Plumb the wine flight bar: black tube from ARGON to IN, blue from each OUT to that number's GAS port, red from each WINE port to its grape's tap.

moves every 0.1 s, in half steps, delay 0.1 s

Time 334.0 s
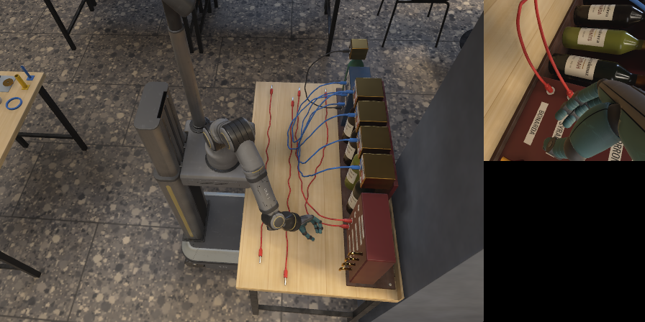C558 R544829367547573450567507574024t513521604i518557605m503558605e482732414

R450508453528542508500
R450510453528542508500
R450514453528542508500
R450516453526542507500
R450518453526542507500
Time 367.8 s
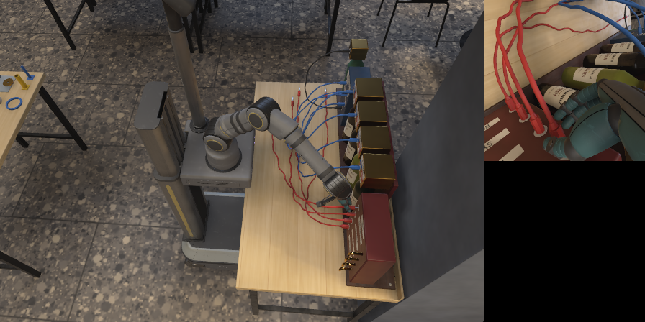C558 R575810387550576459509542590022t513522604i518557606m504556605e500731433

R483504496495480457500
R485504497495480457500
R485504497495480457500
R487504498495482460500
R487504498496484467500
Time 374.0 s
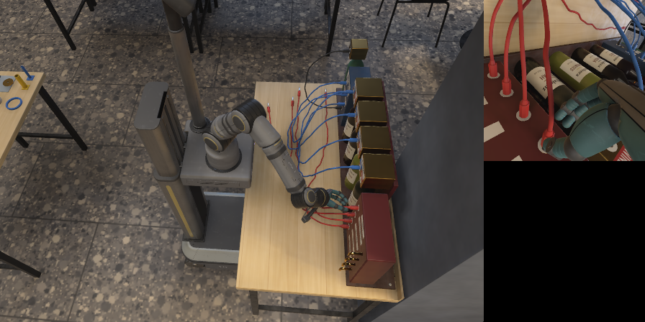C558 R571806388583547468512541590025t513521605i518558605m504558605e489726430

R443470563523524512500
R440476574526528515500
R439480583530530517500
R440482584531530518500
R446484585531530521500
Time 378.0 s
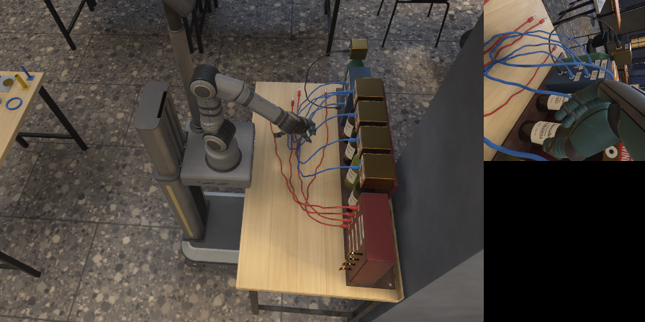C558 R553801463546587483530503595025t513521605i518558605m504558605e460717455

R545490585514494473500
R546486579514500473500
R543484573515506474500
R540488569513510478500
R534494563511514483500
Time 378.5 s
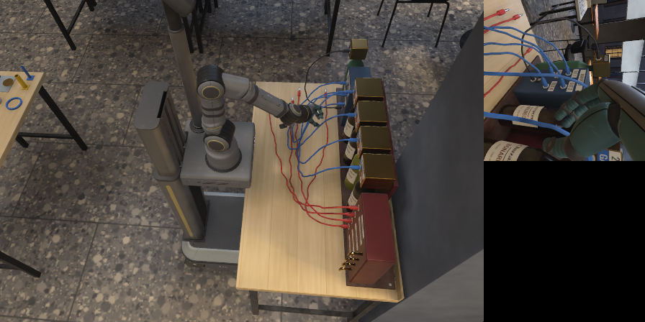C558 R561799478559580489530491595025t513521605i518558605m504558605e464717454

R527500561511516488500
R518508558509518495500
R505516559508518501500
R495524559508518506500
R485528560510518512500
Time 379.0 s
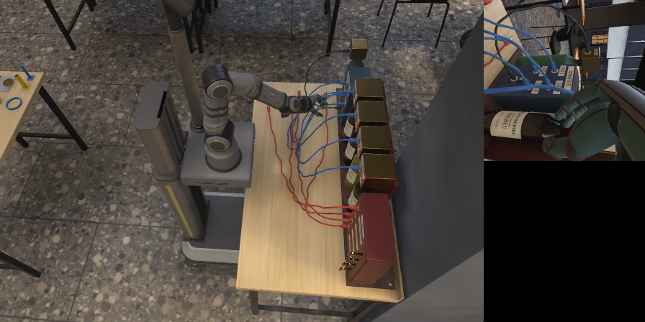C558 R564801491560579486542484589025t513521605i518558605m504558605e469717454

R478528561514520517500
R473524564518520519500
R472518563522522520500
R472510563527524519500
R474506559531528521500
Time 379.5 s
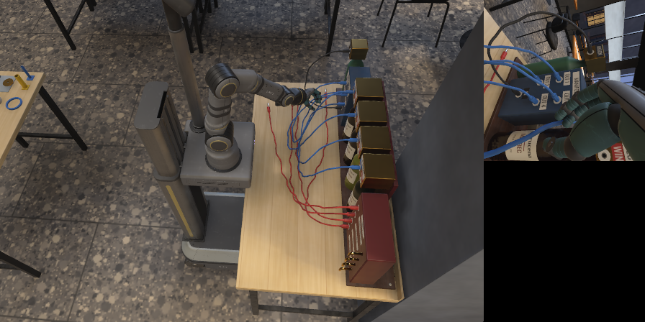C558 R558806504548587490557479580025t513521605i518558605m504558605e473717456

R472502557532530520500
R471502553531532521500
R470504549529534522500
R468506543528534524500
R465506540528534524500
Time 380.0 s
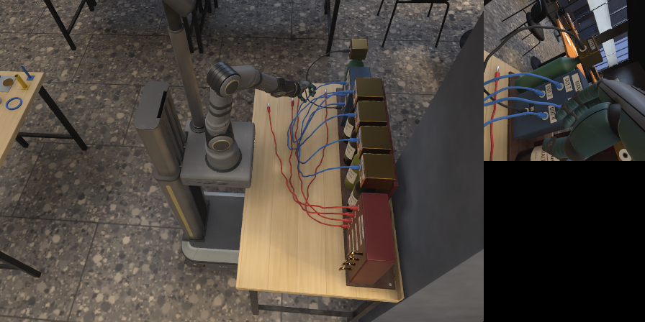C558 R552807515533595500576474560025t513521605i518558605m504558605e474718457

R462506535526534525500
R460506531523534525500
R459508526521534524500
R458508522518534524500
R457510518515532524500
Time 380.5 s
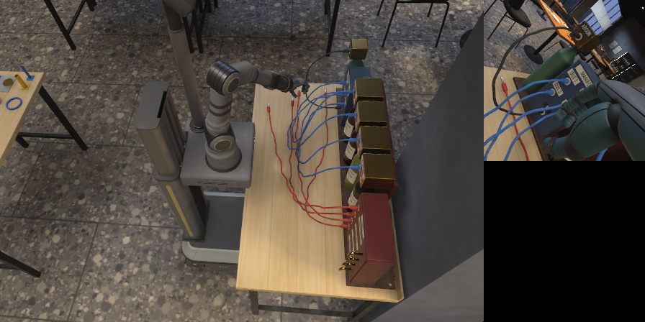C558 R543808521518598508591480536025t513521605i518558605m504558605e473718459

R456510513515530524500
R457510510512528524500
R458510509511524522500
R461510509507520520500
R464510507505518519500
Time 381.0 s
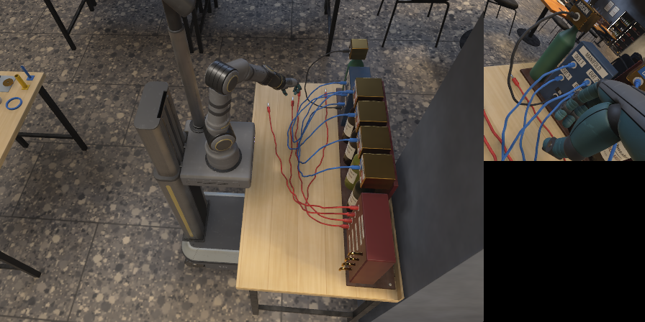C558 R534811524505599514598493518025t513521605i518558605m504558605e472718459

R468508506504514517500
R474506503504512515500
R481504503503508510500
hold
R494502500
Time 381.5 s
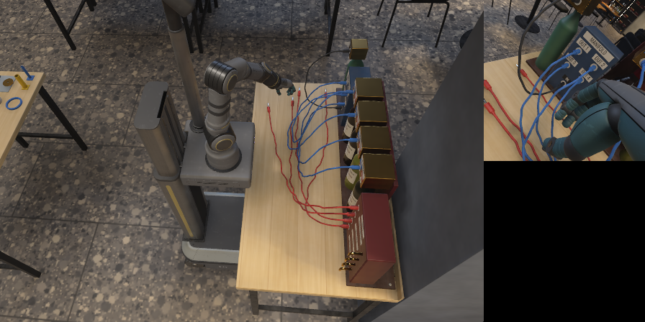C558 R529812525498599516599500512025t513521605i518558605m504558605e471718460

hold
hold
hold
R497506503
R492514509
R481530521
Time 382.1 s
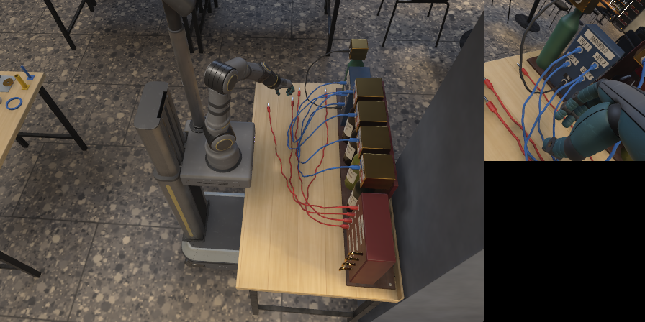C558 R528813526498599516599501512025t513521605i518558605m504558605e472718460

R472546532501502502500
R461566543
R454582551
R450594555
R448600557502500499500
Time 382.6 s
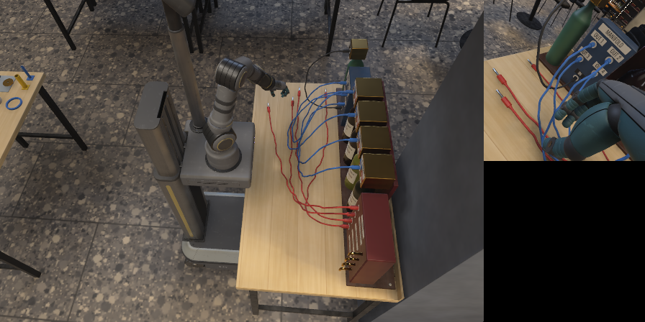C558 R521826534497599516599501511025t513521605i518558605m504558605e484722469

R450604553
R453604550
R460596542
R466584534
R475562523
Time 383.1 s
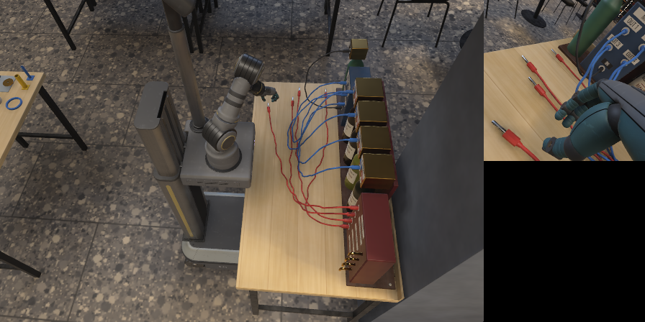C558 R512846544497599516599501510025t513521605i518558605m504558605e495736486

R484544516502498499500
hold
hold
R500502500
hold
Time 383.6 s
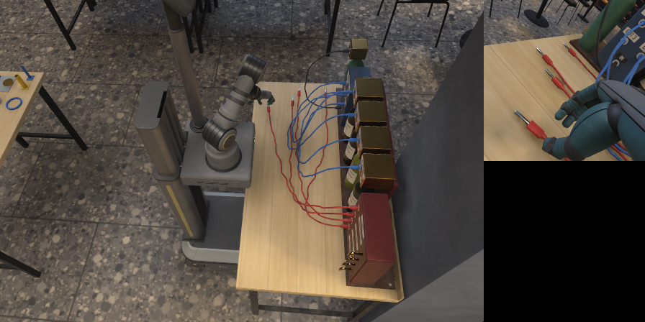C558 R510852547498599517599500511025t513521605i518558605m504558605e496741490

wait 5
R500496497
hold
hold
hold
hold
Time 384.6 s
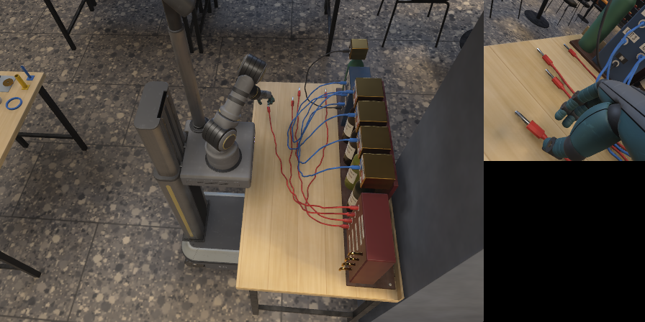C558 R510851547498599517599500511025t513521605i518558605m504558605e496741490

R506508500
R510520502500502500500
R518538506500504500500
R523552509
R525564511501504502500
R525568511
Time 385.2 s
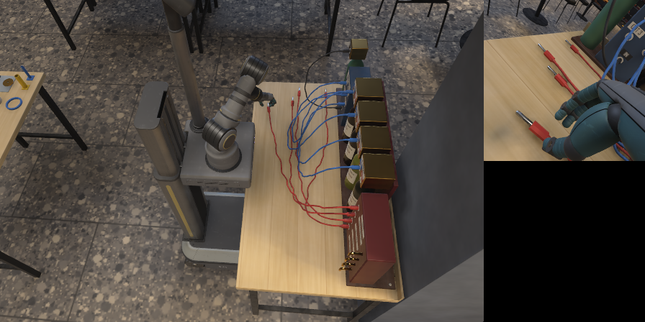C558 R513859548498599517600500509025t513521605i518558605m504558605e499747494

R518562509502502499500
R512550505502502499500
R504534502
R503520500
R502510499
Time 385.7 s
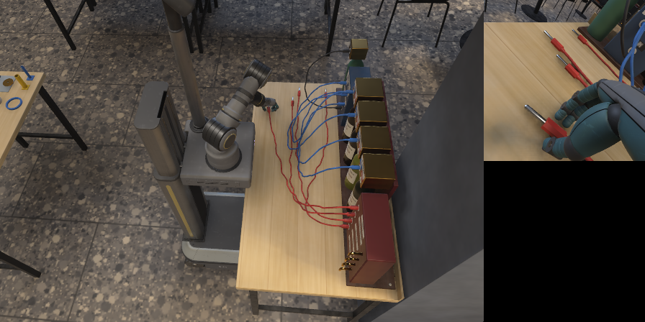C558 R515868550499598517600500508024t513521605i518558605m504557604e501755498

hold
hold
Rt500506500i500494500m500497501
hold
Ri500494500
Rt500507500i500494500m500496501
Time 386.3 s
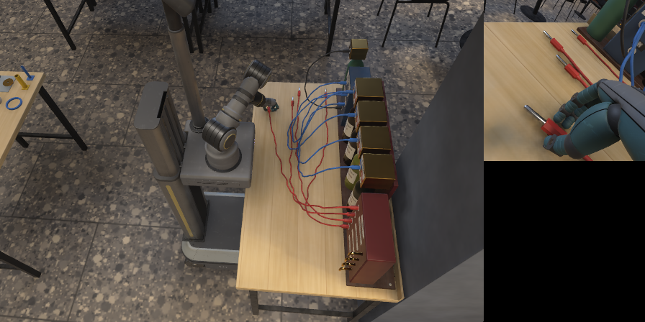C558 R516868550499598517600499508017t513525605i518552606m504555605e501755498

Rt500507500i500494500
Rt500502499i500499499m500496500
R496508498m500496500
Ri500499499m500496500
Ri500499500
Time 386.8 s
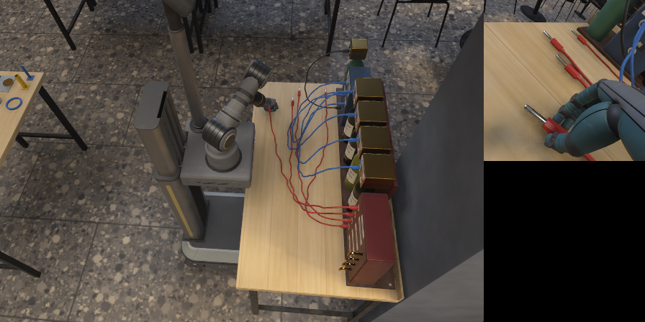C558 R516868550499598517600499508013t513525605i518551605m504551604e501756498

Rm500499501
Rt500509497i500495498
Rt501516495i499491496m500498499
Rt502521492i499487495m500495498
hold
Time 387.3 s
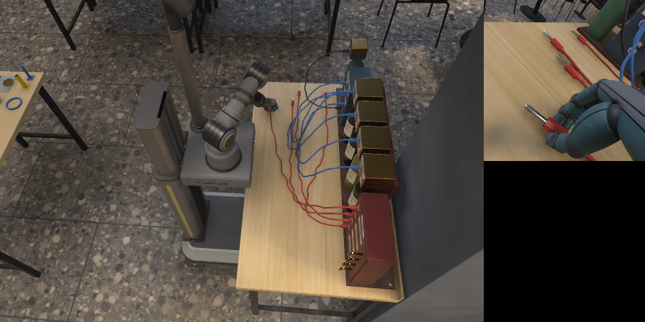C558 R516869550499598517600499508010t512528604i518550605m504551604e501756498

hold
hold
R496498498t502518493
R497490497
R498474494500504503500
R501456489501510502500t502515495i499489496m500495499
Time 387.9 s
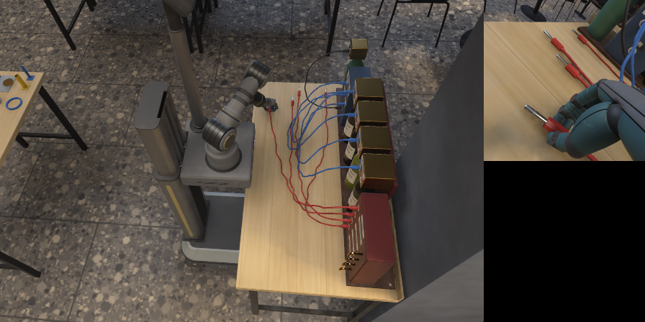C558 R515868550499598517600500508010t512528604i518550605m504551604e501755498

R501440476503520503500t502512497i499491497m500496499
R502432462504528505500t502512496
R503432445505538506500t502513496
R503436429505544506500t502515495i500490496m500496498
R502440422504548507500t502517494i500488495m500495498
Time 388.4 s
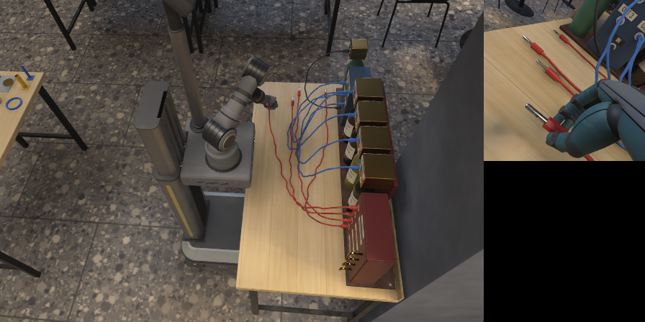C558 R515855542499598521599503488010t513528604i517550605m504551605e499744491

R501442418504548507500t502519493i500487495
R505440422504550507500
R508436425504550507500m500494497
R514432430504550507500t503519493i498488495
R517430433504550507500
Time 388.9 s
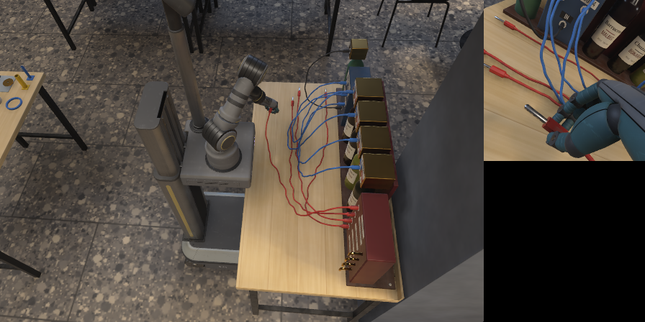C558 R517843527502597524589509456010t512528604i518550605m503551604e495732480

R521430432504550507500
R521432432504548507500
R524434430504548507500
R526436428504548507500
R530438427504550507500
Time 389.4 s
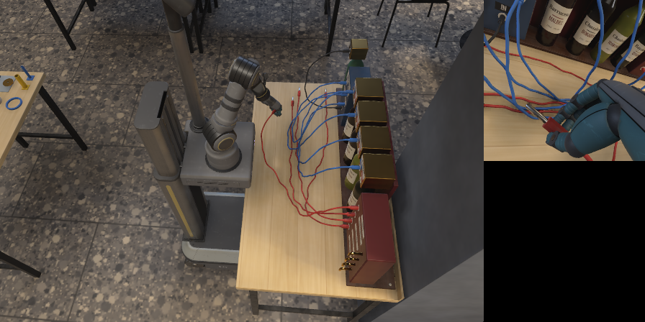C558 R521830514506597525569514429010t513528604i517550605m503550604e486723468

R530440427504550507500
R532442426504550507500
R533444425504548507500
R535446423504548507500t502516494i500490496m501496498
R536448422505548506500t502513496i500492497m501497499
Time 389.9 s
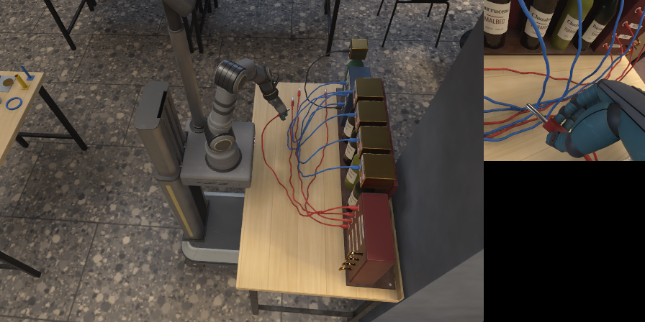C558 R527819501509596526544519412010t513528604i517550605m503550604e476718460

R538448421505550506500
R541448421505550506500
R544448416505548506500m500496498
R549448409505546506500
R554448400504542505500
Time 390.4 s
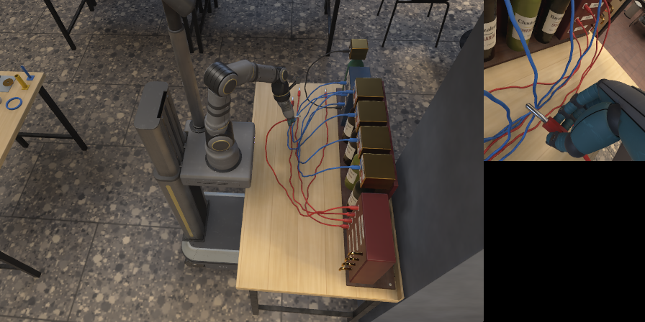C558 R535809485514596525511524404010t513528604i518550605m504551605e470717457

R559446393504536505500
R565448388501526504500
R570450384500518503500
R574456383i499491497m500495498
R576462386500504500500
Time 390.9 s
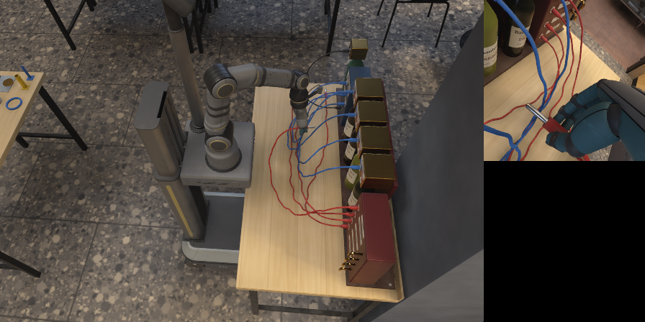C558 R549797462516596524490526404010t513528604i518550605m504551604e472717454

R574472393
R572480403t502516495i500489496
R567488415t502518493i500488495m500494497
R562494427t502519493i500487495
R550500442
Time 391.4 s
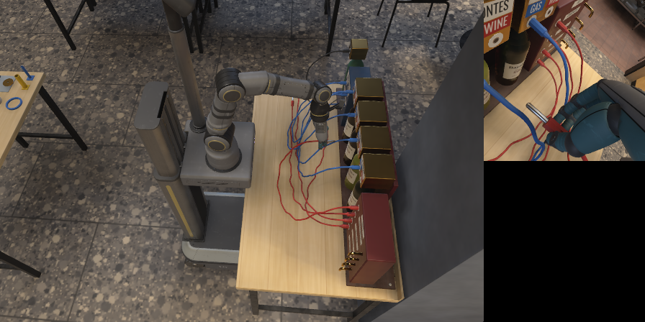C558 R562793444516596524489526404010t513528604i518550605m504551604e481719450

R542504454i499488495
R531504469t502516494i499490496m500495497
R522504479t502514495i499491497m500496498
Rt502513496i499492497
R505502493
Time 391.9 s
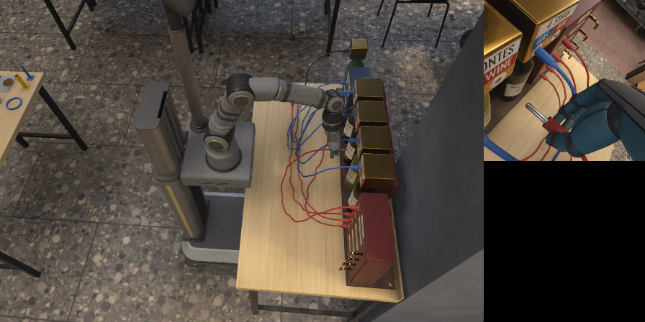C558 R570794436516596524489526404010t513528604i518550605m504551604e487721448

hold
hold
hold
hold
R500498500
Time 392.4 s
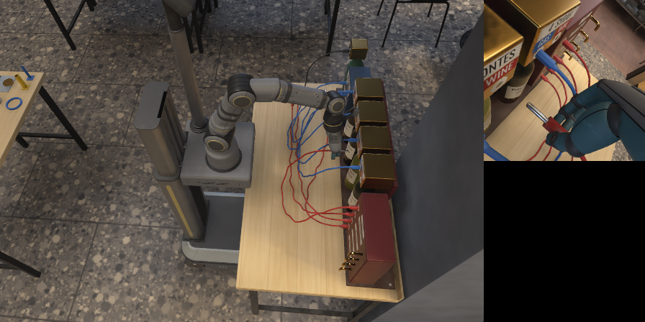C558 R570794436516596524489526404010t513528604i517550605m504551604e487721448

hold
hold
hold
hold
hold
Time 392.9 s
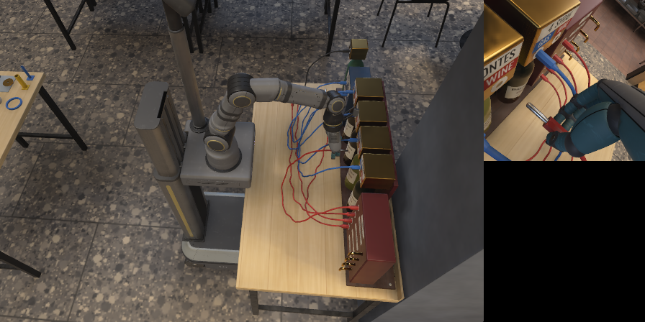C558 R570794436516596524489526404010t513528604i517550605m504551604e487721448

R506500498
R512500498500500503500
R523500496501498507500
R533498496501498510500
R539498496501496510500
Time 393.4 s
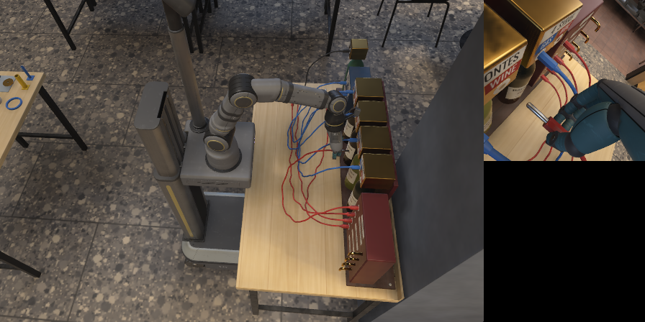C558 R572794436514596524489526404010t513528604i517550605m504551604e491723447

R541498496499498508500
R539500496
R533500496500500500500
R527500495500500494500t501513496
R526500497499502490500
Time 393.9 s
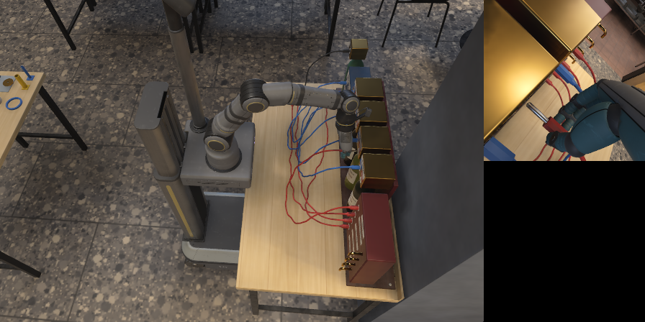C558 R579794435510596524489525404010t513528604i517550605m504551604e498727446

R523498496498504486500
R519498497499504483500
R516498497499504483500t502514495i500491497m500495498
Rt503516495i500489496
R510500497499502493500t505518494i500488496m500494498
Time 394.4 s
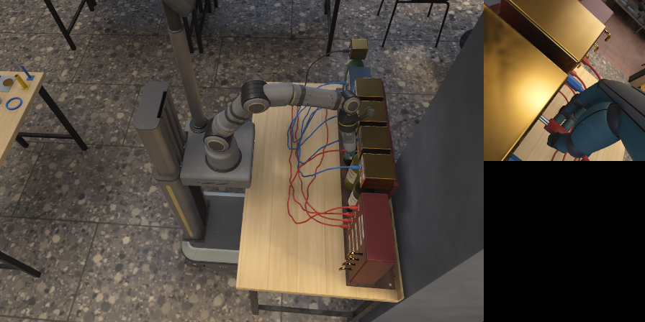C558 R583794435520595523489526404010t510528604i517550605m503551604e497726446

R506500498t505519493i500487495
hold
Rt505519493i499488495m501494497
hold
hold
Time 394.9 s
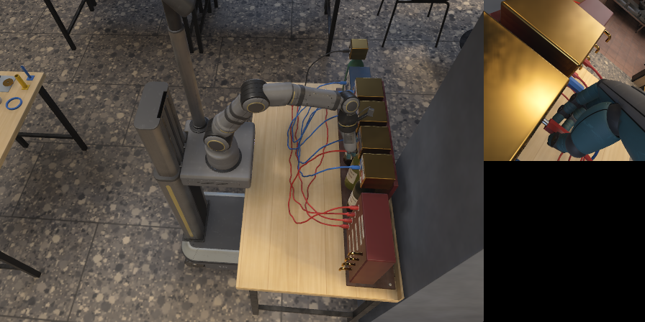C558 R584794435522595523489526404010t511528604i518550605m504550604e497726446

Rt506518493
R500500500t503509497i499494498m500497499
R497500500t499500500i501500500m499500500
Rt500499500i500501500m500501500
Rt500499500i500502500m500502500
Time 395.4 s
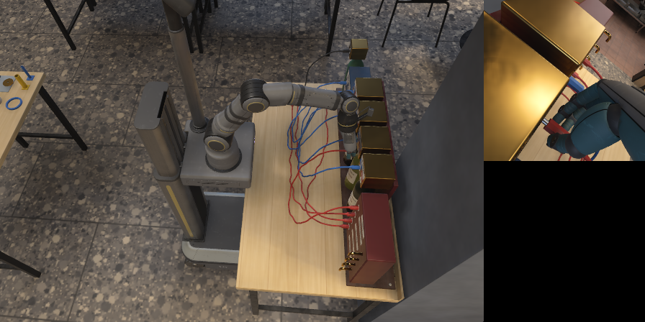C558 R583794435522595523489526404013t511526605i519551605m503551604e497726446

R497498500499500496500t500498500i500502500m500502500
R496500501499502490500t500497500i500503500m500504500
R493500501497504481500t500497500i500503500
R490500501498508473500t501497500i500503500
R486502502496510464500m500501501
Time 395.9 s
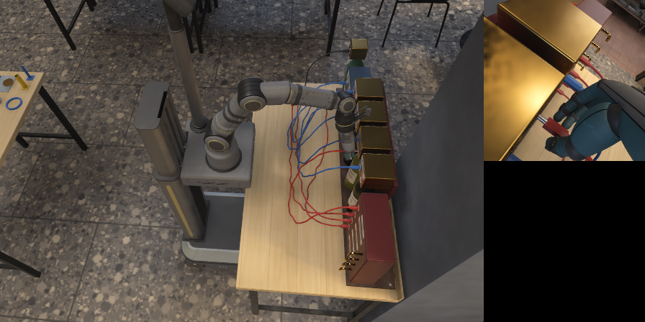C558 R583794435530593522490526404020t511522605i518555605m504555604e493724447

R483502501495512457500t501499500m500501501
R481504503494512453500t501500500
R481502503496514451500i499501500
R481504503496514451500
R481504503496514451500
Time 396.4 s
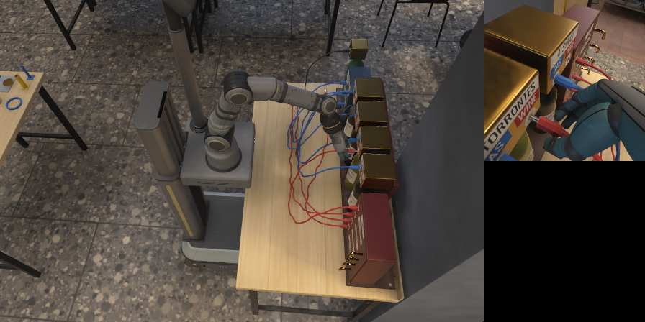C558 R580794435559579514489525404022t512522605i518557605m504556605e482719450

R481506503496512451500
R483506504494512453500
R484506503495512454500
R488504505495512460500
R493502504497508469500
